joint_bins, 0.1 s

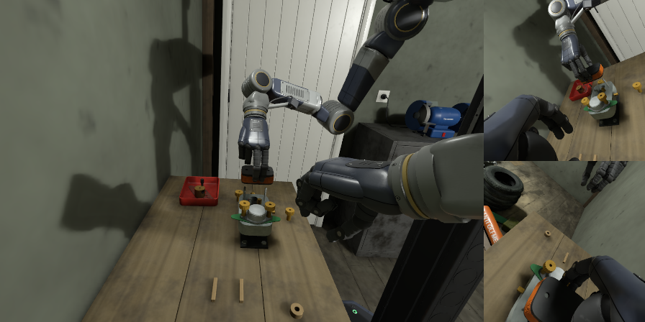R joints 12 25 -27 82 46 -91 -67, 454 -45 161, 0 0 -100, 4 100 0, 53, tips 15 13 125, 24 80 125, 6 81 125, -10 42 56, -22 42 51. L joints 87 18 -58 101 71 -97 -70, 396 246 227, 15 -27 -95, -47 82 -31, 32, tips 15 -23 124, 24 -70 126, 7 -70 125, -10 -40 66, -21 -39 60. Torso joints 785. Base. Camera 534 518 430, -6 -92 -39, -100 4 6

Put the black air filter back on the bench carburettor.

128 127 128 125 128 131 125 101 128 128 128 128 128 128 128 128 128 128 128 128 128 128 128 128 128 128 128 128 128 128 85 128 128 128 128 128 128 128 128 128 128 128 128 128 128 128 128 128 128 128
